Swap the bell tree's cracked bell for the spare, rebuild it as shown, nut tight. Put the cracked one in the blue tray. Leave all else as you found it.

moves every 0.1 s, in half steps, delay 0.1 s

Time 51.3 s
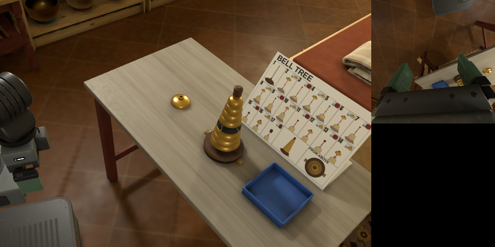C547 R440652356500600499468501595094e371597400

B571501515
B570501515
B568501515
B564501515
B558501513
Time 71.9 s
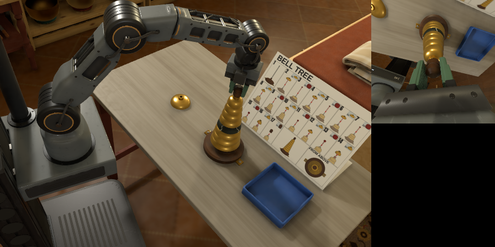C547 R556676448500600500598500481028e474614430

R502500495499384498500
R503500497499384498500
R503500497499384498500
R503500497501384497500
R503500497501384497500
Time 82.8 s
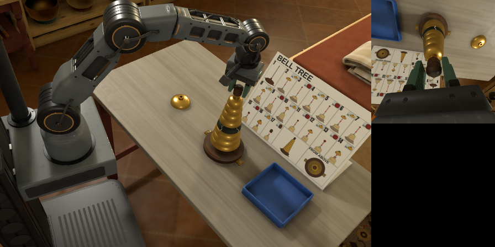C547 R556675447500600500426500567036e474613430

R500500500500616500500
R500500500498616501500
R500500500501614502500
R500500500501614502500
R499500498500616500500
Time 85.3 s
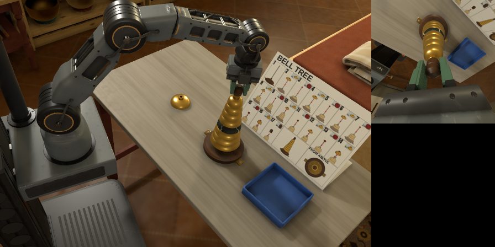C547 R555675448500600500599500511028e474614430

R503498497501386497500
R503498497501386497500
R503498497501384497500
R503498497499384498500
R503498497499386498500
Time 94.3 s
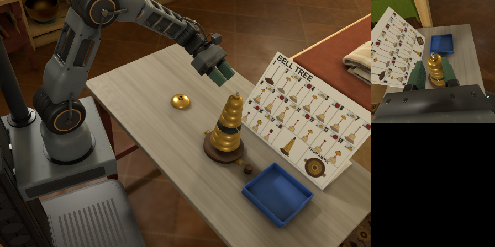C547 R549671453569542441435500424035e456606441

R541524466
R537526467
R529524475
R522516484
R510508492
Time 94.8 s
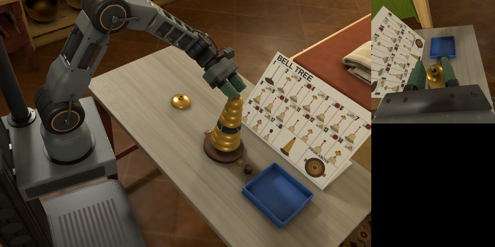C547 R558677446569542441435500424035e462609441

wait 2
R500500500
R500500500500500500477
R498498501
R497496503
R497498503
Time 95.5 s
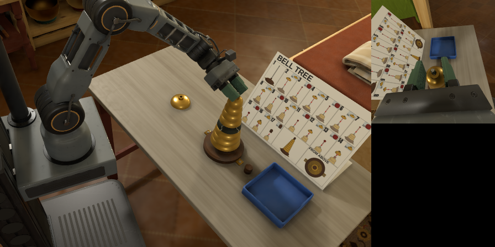C547 R557677446569542441435500424033e462609441

hold
hold
hold
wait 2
R500488500
R500472500
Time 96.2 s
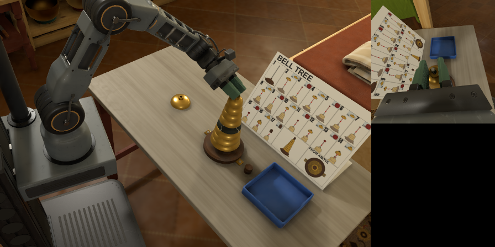C547 R557677446569542441435500424021e462608441

R500452500
R500440500
R500432500
R498430501
R492444507
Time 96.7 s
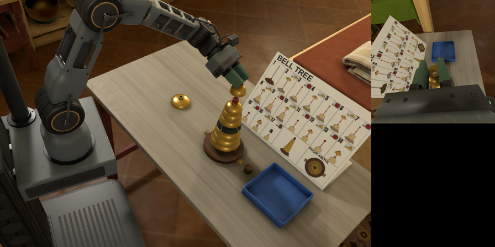C547 R557661446569542441435500424021e456605438

R482462515
R468492529500502500500
R452514539
R443536548498502501500
R437548555498502501500
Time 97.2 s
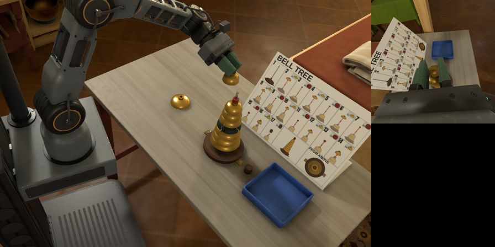C547 R548660454569542441435500424021e452603439

R437562555500504500500
R438572552500504500500
R446584543500506500500
R454592538
R464600530500504500500
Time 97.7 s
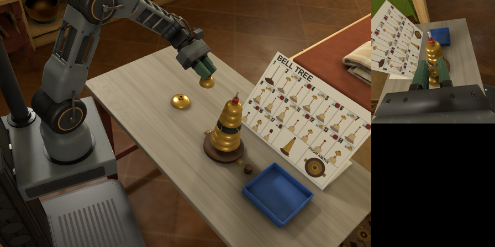C547 R533680467567542438432500427021e454608449

R472602523500504500500
R478606516500504500500
R483606512501504502500
R486608509501504502500
R490608508500504500500
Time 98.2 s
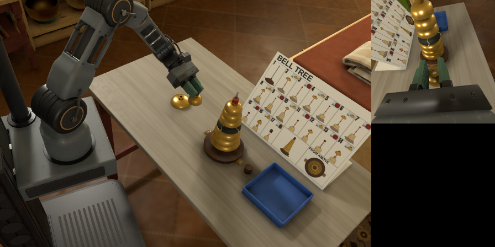C547 R527707471564542436429500430021e462620463

R494604506
R495598504
R498584501503500501500
R498570501
R500552500
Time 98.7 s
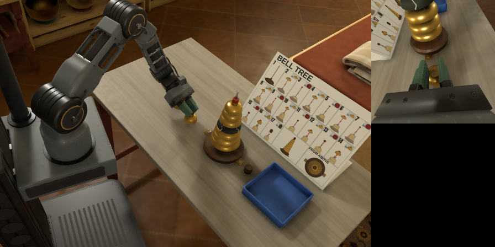C547 R526731472563542435428500430021e469636473

R500536500500500500500
R500518500
hold
hold
R500502500500500500515
R502500499
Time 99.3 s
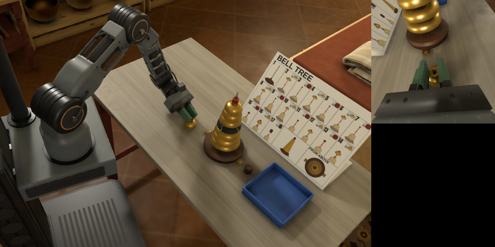C547 R526735472563542435428500430021e470640475

hold
hold
hold
hold
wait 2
R499486503
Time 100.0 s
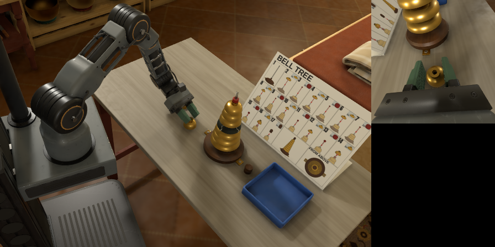C547 R527735472563542435428500430036e470640475

R498468505
R497444503
R500428500
R507410495500498500500
R511400490
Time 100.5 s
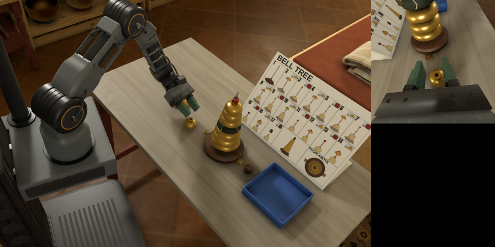C547 R526723473563542435428500430036e466629469

R520396484500496500500
R527398480500494500500
R533404473500492500500
R537406467500492500500
R545414460500494500500
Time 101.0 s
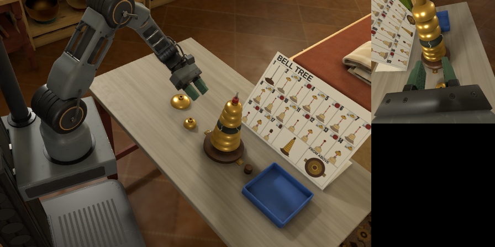C547 R533697468567542439432500426036e459613455

R553422453500496500500
R565442444500496500500
R572462440
R570488440
R562504448
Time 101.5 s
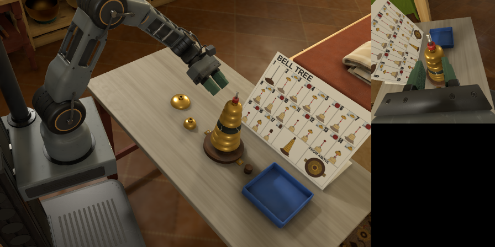C547 R548681454569543441435500424036e461609444

R545512460
R531512474
R516508486
hold
R500502500
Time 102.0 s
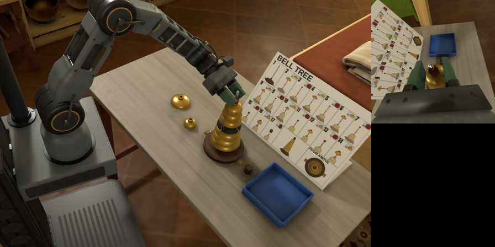C547 R557683446569543441435500424036e465611442

hold
hold
hold
R500500500500500500476
hold
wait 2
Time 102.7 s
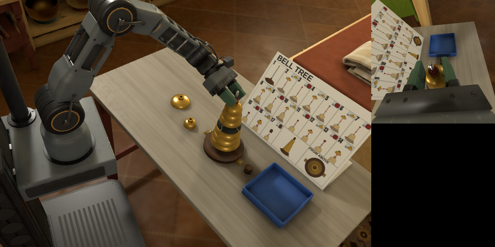C547 R557684446569543441435500424031e465611443

hold
hold
hold
hold
R500488500
R500472500
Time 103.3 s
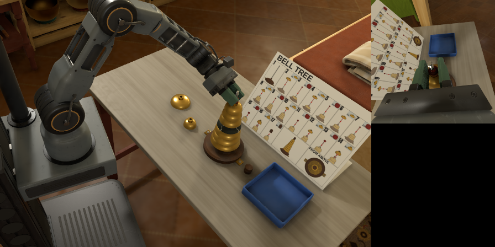C547 R557683446569543441435500424021e465611442

R500452500
R498436501
R500424500
R500418500
R498418501
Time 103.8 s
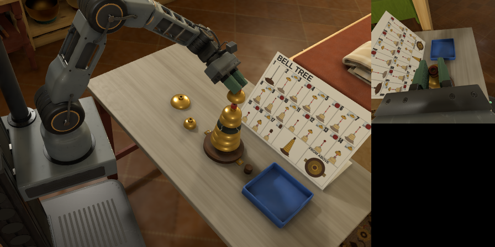C547 R557667446569543441435500424021e458606439

R493426505
R480450514
R464478524
R447510536497498499500
R437538542
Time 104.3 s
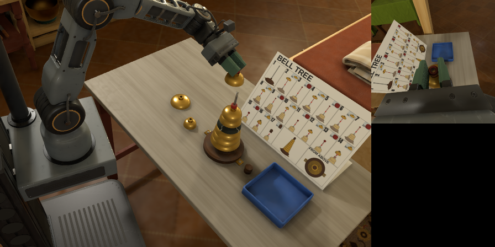C547 R550657451569542441435500424021e451603437

R434558545500498500500
R432570546501498502500
R432578546500496500500
R435582543500496500500
R439584542500496500500
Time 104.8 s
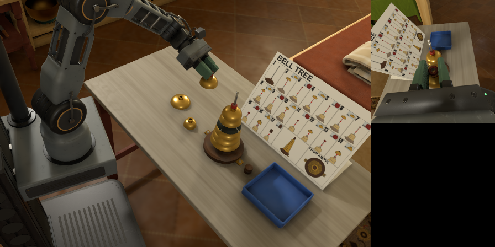C547 R533674463571541443438500422021e449604443

R440586541
R442588538500496500500
R443592538501496502500
R447592536501496502500
R448594534500496500500
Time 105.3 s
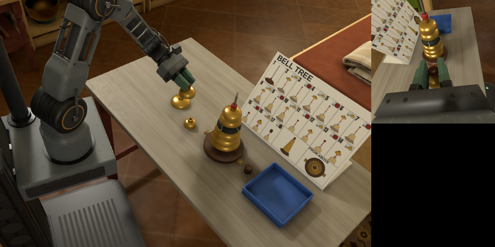C547 R518698473573542446440500420021e452611457

R451596530500496500500
R455598529
R461598527501498502500
R468596522
R478584515
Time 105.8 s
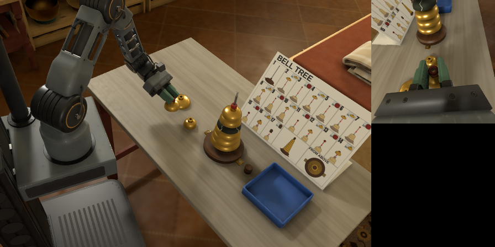C547 R507723481574542447442500419021e454626475

R484570510500498500500
R491552505
R496538501
R500520500
R500506500
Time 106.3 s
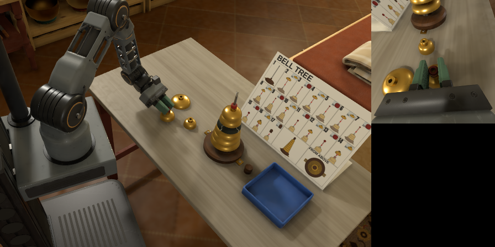C547 R505735482575541448443500418021e455635482

hold
hold
R500502500501500502515
R502502499
hold
hold
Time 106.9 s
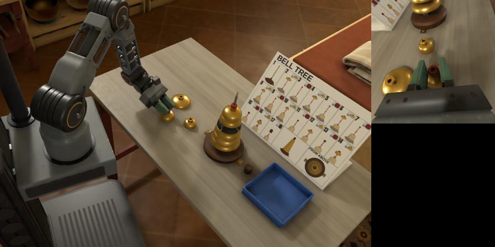C547 R505736482574542448443500418035e455636482

hold
hold
hold
R498486501
R499468503
R506446498
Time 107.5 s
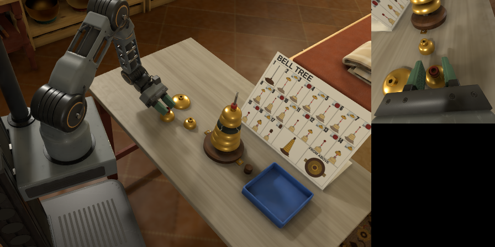C547 R505733482574542448443500418036e454633480

R514432493
R529420485500502500500
R541414479500504500500
R551414471500504500500
R556418467500504500500
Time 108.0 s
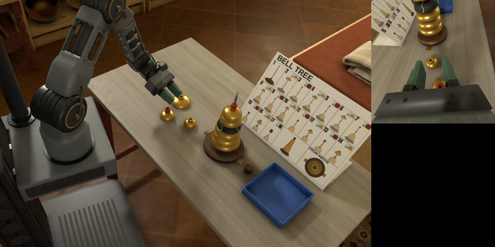C547 R513713478573542447441500419036e454619467

R561424463500506500500
R565428462499506498500
R570434458499506498500
R572440452500506500500
R575450449500506500500
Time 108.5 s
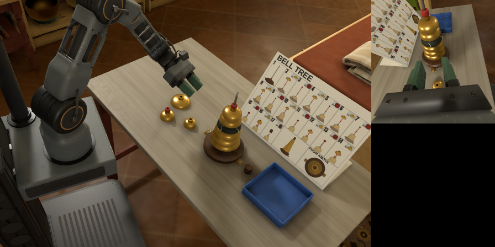C547 R530695467570543443437500422036e456611453

R576458447
R579472443499504498500
R581484441
R575500443
R563510451
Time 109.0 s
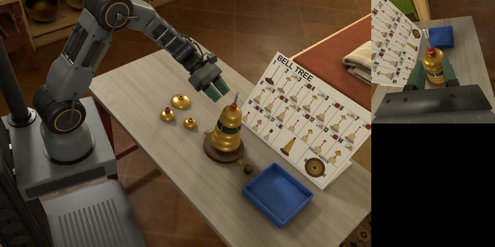C547 R550688452569542441435500424036e464611446

R546514462
R530514476
R515510488
hold
hold
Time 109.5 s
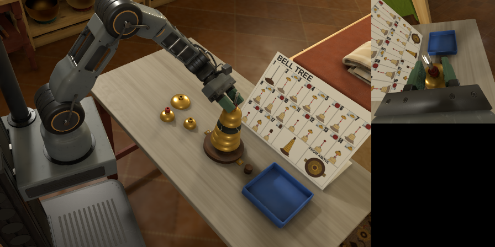C547 R557690446569542441435500424036e468613444

hold
hold
R498500501500500500476
hold
hold
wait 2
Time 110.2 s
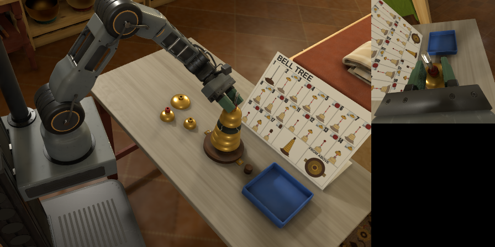C547 R557691446569542441435500424025e468613445

hold
hold
hold
R500486500
R500472500
R500452500
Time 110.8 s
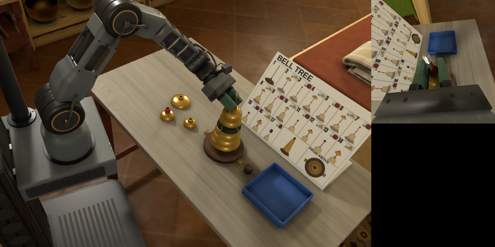C547 R557688446569542441435500424021e467612444

R500440500
R500426500
R500420500
R500416500
R498418501
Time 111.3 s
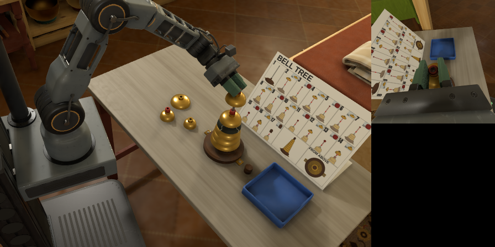C547 R557670446569542441435500424021e459607439

R498424505
R497434514
R492458537500500500500
R483486559
R479522576500502500500
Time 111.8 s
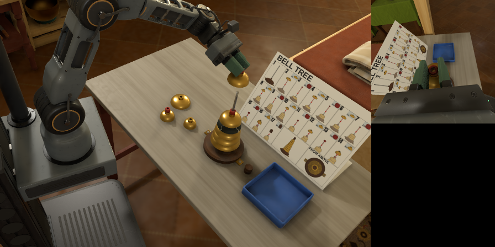C547 R555656453569542441435500424021e455605439

R478548580
R480572573500504500500
R483584564500504500500
R486594554500504500500
R487598547500504500500
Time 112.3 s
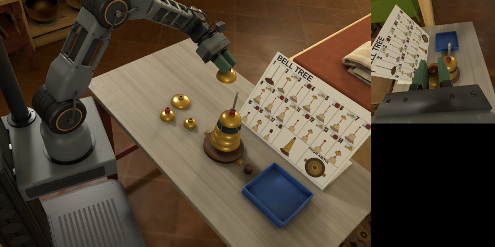C547 R550674471567542438432500426021e462613452

R487602539500506500500
R490604531
R492606526500504500500
R493606522500504500500
R494606517500504500500
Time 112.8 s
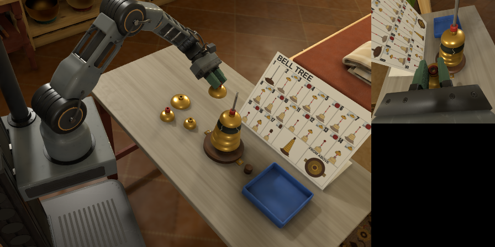C547 R548702480564542435429500430021e470628465

R494606513501504502500
R496604508
R498598507
R498586505
R499570503502500499500
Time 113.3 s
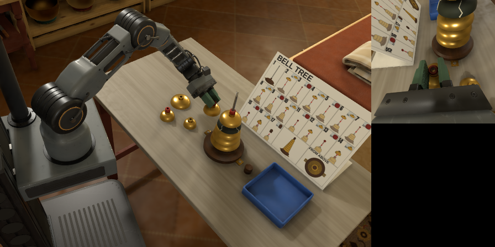C547 R547728482562542434428500431021e476645473

R498552501
R500536500500500500500
R500518500
R500506500
hold
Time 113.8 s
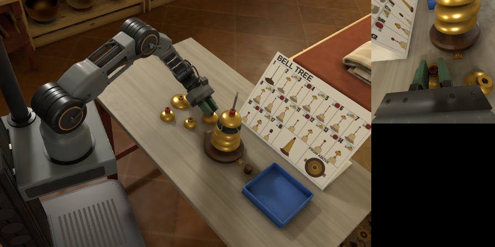C547 R547735482563542434427500431021e477651475

hold
R500502500500500500515
hold
hold
R500500500
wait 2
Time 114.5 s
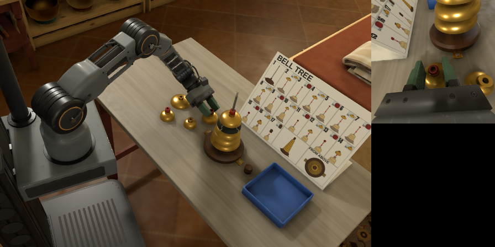C547 R547736482563542434427500431036e477651475

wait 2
R498486501
R494468502
R489444498
R484428491
R482414481500498500500
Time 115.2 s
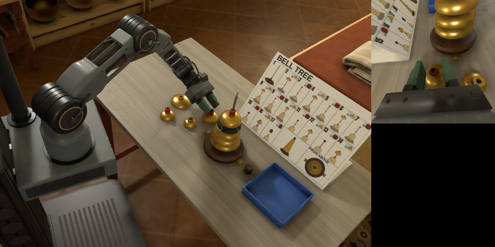C547 R545727482563542434428500431036e475642473

R482406468500494500500
R486404456500492500500
R491408446500492500500
R501418434500492500500
R513428425500494500500
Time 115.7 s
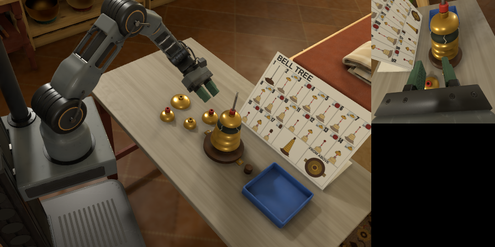C547 R542704472567542439432500427036e466620459

R532448418500494500500
R546470417
R555494424
R554508438
R544514456
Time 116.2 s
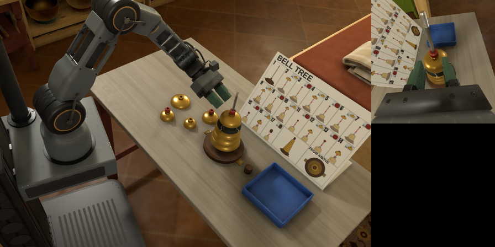C547 R552695451569542441435500424036e468615447

R532512471
R517508488
hold
hold
hold
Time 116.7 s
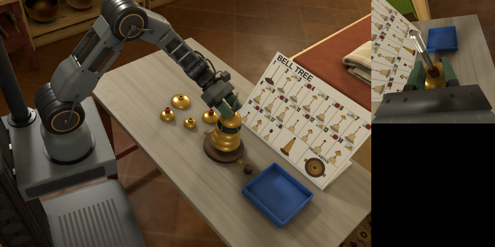C547 R557697446569542441435500424036e471616446

R500500500500500500476
hold
hold
hold
hold
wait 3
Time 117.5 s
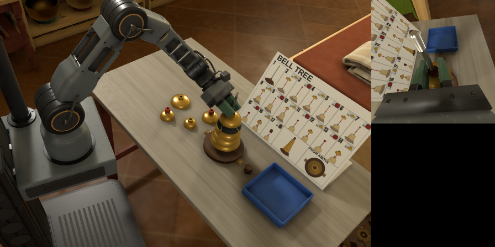C547 R557697446569542441435500424021e471616446

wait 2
R500488500
R500474500
R500452500
R500438500
R500426500
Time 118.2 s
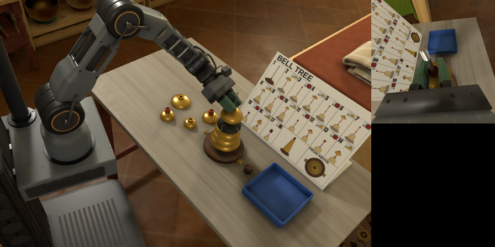C547 R557689446569542441435500424021e467613444

R500422500
R500418500
R500416500
R500416500
R500420500
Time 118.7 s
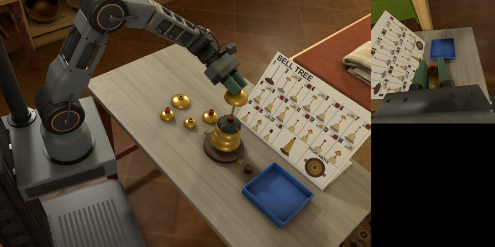C547 R557668446569542441435500424021e459606439

R492428501
R477440502
R453466504
R430496506
R418528509
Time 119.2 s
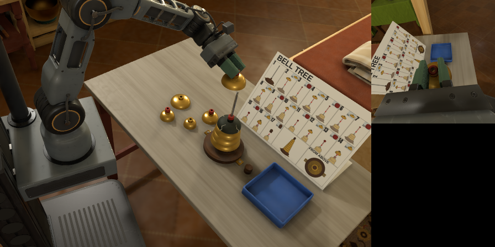C547 R548656447569542441435500424021e449601435

R416554509
R424574507
R432586506499502503500
R440594505499504503500
R449598506500504500500
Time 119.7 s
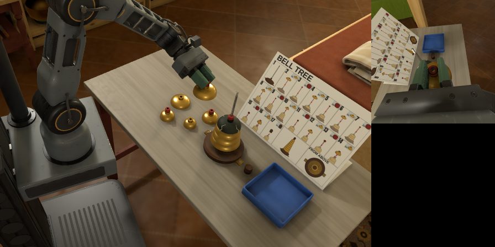C547 R529675449568542440434500425021e445601436

R457600505
R463604503500502500500
R468606501
R475606501501502502500
R479606501
